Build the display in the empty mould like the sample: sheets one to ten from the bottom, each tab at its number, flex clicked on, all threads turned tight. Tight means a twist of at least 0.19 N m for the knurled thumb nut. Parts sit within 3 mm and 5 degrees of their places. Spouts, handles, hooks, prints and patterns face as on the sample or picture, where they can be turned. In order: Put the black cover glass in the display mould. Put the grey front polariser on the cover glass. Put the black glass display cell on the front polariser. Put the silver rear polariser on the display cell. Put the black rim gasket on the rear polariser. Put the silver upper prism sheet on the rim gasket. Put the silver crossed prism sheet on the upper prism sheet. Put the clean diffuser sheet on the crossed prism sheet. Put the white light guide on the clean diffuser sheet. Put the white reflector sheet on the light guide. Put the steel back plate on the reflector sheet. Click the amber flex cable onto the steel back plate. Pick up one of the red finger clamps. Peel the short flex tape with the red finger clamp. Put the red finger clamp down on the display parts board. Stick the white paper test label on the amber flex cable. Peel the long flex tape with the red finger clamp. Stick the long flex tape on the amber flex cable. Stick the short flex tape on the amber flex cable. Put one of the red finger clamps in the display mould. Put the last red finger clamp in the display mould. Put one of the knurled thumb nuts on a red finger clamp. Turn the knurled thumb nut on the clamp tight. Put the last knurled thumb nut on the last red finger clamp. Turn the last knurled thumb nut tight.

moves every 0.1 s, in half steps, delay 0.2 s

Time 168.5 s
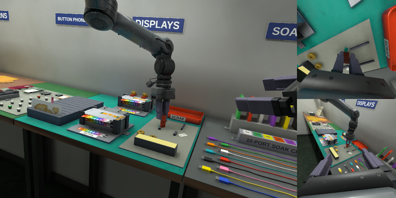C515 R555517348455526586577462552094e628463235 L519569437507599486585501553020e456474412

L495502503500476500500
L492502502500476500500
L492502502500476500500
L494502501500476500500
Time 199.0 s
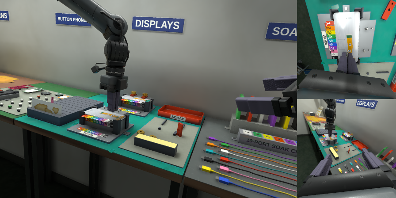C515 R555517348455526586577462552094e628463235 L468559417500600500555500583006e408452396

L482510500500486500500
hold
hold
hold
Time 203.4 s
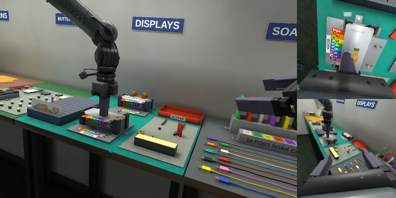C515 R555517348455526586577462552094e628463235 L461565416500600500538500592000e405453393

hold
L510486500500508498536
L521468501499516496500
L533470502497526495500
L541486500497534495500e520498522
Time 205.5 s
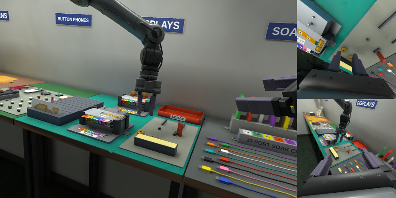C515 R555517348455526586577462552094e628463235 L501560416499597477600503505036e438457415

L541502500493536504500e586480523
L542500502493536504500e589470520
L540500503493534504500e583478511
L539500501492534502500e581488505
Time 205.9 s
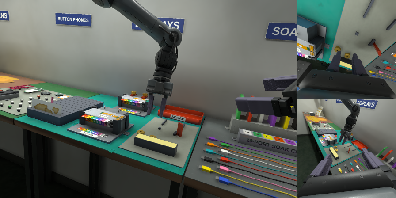C515 R555517348455526586577462552094e628463235 L510560416489596473597505478036e455455420

L541502500492536502500e589484501
L542500502493536504500e591484494
L542500502493536504500e585496488
L540500503493536504500e580498481
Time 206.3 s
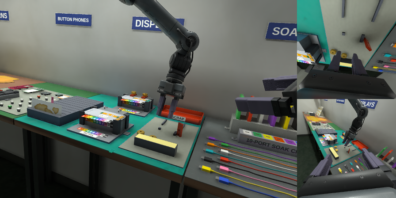C515 R555517348455526586577462552094e628463235 L519560417480594471588504452036e474451421

L540500503492534502500
L542500502492534502500
L540502503495536503500
L539502501495534503500
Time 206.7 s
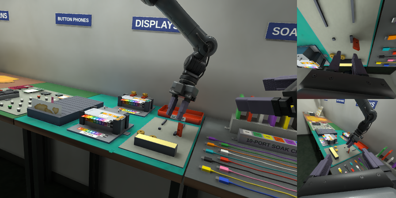C515 R555517348455526586577462552094e628463235 L527560417471592472574503432036e493450418

L531500501495526503500
L521500503496518501500
L513500503498512500500
L506500501
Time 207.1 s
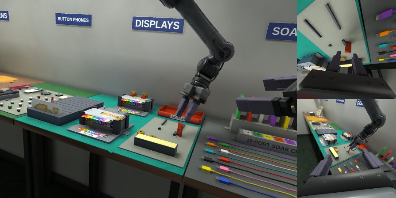C515 R555517348455526586577462552094e628463235 L536560418462589476554501416036e509452410

L504500499500504500500
hold
L500500500500500500500
hold
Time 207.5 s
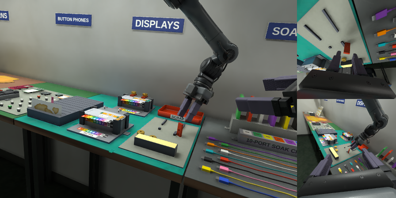C515 R555517348455526586577462552094e628463235 L537560418461589478549500413036e512452408

hold
L500522500500500500495
L500542500
L501542498
L500532500
L500518502
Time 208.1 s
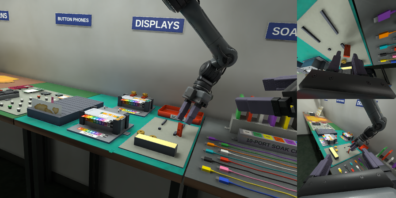C515 R555517348455526586577462552094e628463235 L537563418461589478550500413036e514456405

hold
hold
L500500500500500500469
hold
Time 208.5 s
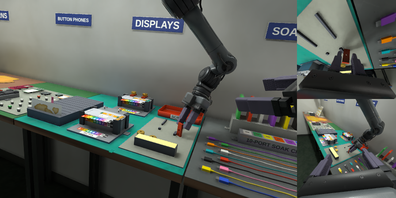C515 R555517348455526586577462552094e628463235 L537569418461589478550500413031e516460402

hold
hold
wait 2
L502484501
L499468502500498500500
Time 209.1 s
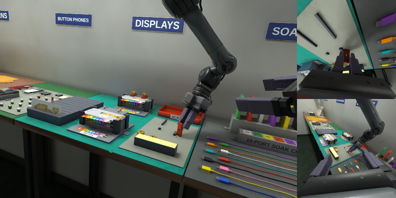C515 R555517348455526586577462552094e628463235 L537569418461589478550500413020e516460402

L476460504500494500500
L449458502500490500500
L423460504500484500500
L406468504500478500500
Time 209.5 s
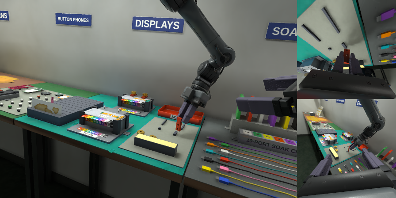C515 R556517348455526586577462552094e628463235 L534562418462589477552500415020e511455407

L400472504500476498500
L399472506501478498500
L399472506502478500500
L399474506500478500500
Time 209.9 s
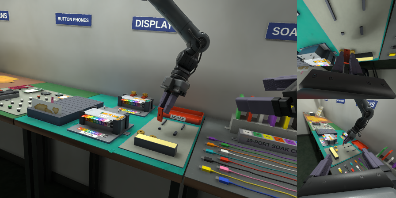C515 R555517348455526586577462552094e628463235 L514555419467590472565500424020e487446420

L399476508500478498500e392470503
L398480510500480500500
L398486512502482500500
L396494513502482500500
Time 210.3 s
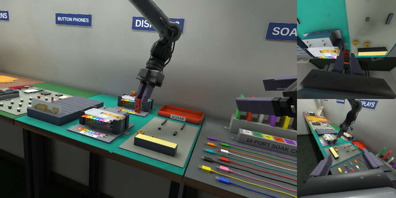C515 R555517348455526586577462552094e628463235 L491549421473591468577500436020e461440423

L397498517500484500500
L397502519500486500500
L397502519502486500500
L396502519502486500500e436492474
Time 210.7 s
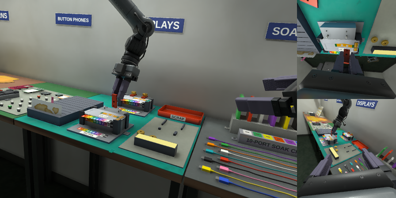C515 R555517348455526586577462552094e628463235 L468548425478591465584500447020e440436419

L396502519500486500500e446492472
L401504518501486498500e448496471
L415516514502488500500e459514475
L433532512500492500500e480528486
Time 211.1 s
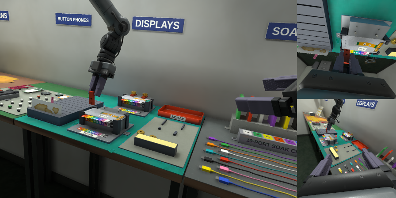C515 R555517348455526586577462552094e628463235 L445549429482591464590500456020e426435413

L466552506500496500500e499542496
L490562502e511548502
L500562500
L502552500
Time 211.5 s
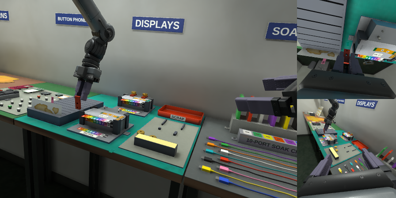C515 R555517348455526586577462552094e628463235 L433555431485592463592499461020e420440409

L500530502
L500510500
hold
hold
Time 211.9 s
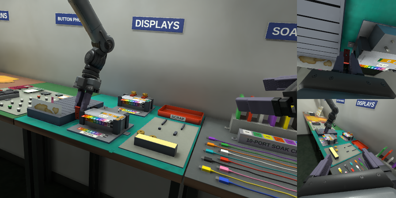C515 R555517348455526586577462552094e628463235 L434566431485592463592500461020e424448410

hold
L501508504500498502500
L501516506
L503518503500500502500e508518498
L500514500e501520496
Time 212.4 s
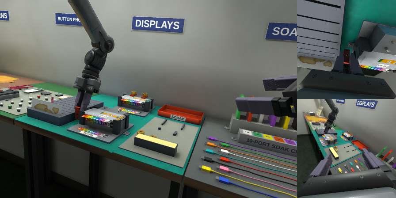C515 R555517348455526586577462552094e628463235 L434567431485592463592500461020e425449411

hold
hold
hold
L498504499
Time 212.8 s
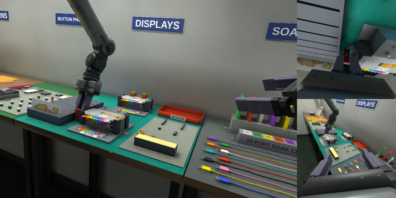C515 R555517348455526586577462552094e628463235 L434569432484591463592501462020e426452411

L497498497
hold
L499498496
L500500498
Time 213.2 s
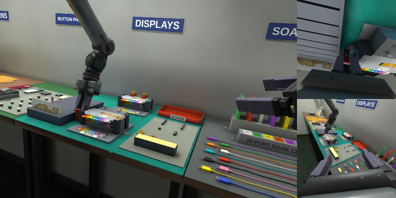C515 R555517348455526586577462552094e628463235 L434569431484592463592501462020e425451410

L500504500
L500508500
L500508500
hold
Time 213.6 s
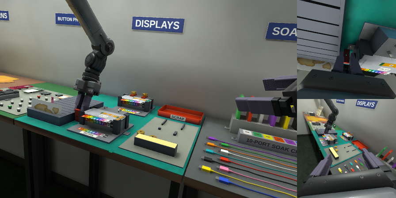C515 R555517348455526586577462552094e628463235 L434569431484592464592501462020e425451410

hold
hold
L499502494
L496502491
L495502489
